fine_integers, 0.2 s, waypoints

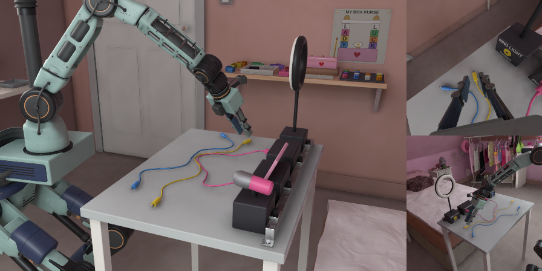R 614 248 56, 32 50 -80, 84 -54 0, 28. Base. Camera 799 -1041 488, -23 92 -33, 97 24 0
61398,24849,5603,-23945,-13083,-7863,2829,0,0,0

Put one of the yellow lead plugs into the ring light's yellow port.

61372,24951,5457,-23776,-13168,-7846,2829,-3,1,0
